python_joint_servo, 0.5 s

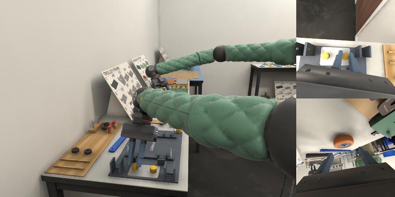R joints 86 54 -98 71 -45 102 -118, 790 -438 850, -54 54 -64, -71 -71 0, 78. L joints 86 45 -96 102 63 -105 -44, 807 318 837, 9 52 -85, 99 -17 0, 21. Torso joints 579. Base. Camera 645 860 1218, 19 -94 -29, -98 -19 -3
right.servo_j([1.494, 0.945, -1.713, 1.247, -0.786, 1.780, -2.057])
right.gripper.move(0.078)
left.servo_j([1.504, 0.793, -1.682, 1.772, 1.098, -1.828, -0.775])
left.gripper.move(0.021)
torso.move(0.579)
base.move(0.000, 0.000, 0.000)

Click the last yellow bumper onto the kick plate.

right.servo_j([1.494, 0.945, -1.713, 1.246, -0.786, 1.781, -2.058])
left.servo_j([1.493, 0.791, -1.685, 1.768, 1.091, -1.819, -0.772])
left.gripper.move(0.000)
